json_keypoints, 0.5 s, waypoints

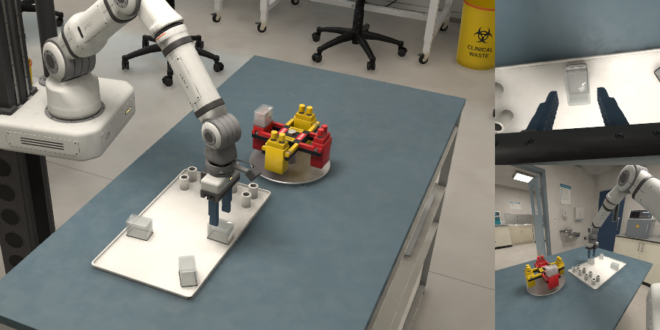R 562 -301 75, 0 0 -100, -22 -98 0, 52. Base. Camera 920 -1674 1093, -18 83 -53, 97 23 3
{"arm": {"points": [561.8, -301.1, 194.9, 569.5, -266.2, 74.8, 553.9, -336.5, 75.0]}, "base": [0.0, 0.0, 0.000]}

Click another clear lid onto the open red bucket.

{"arm": {"points": [563.7, -302.0, 155.5, 571.3, -267.1, 35.4, 555.8, -337.5, 35.6]}, "base": [-0.1, 0.0, 0.000]}
